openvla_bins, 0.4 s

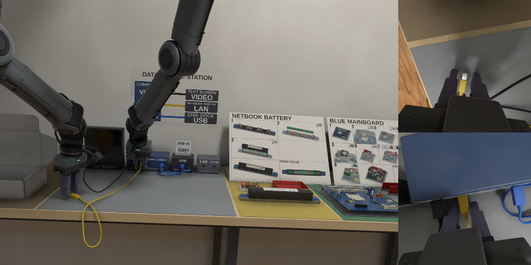R -242 138 1181, -6 80 60, 100 5 4, 24. L -421 187 923, -15 96 22, 32 -16 93, 26. Base. Camera 411, 5 -98 -19

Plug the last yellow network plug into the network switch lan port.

128 128 128 128 128 128 64 126 135 130 128 127 128 0 128 128 128
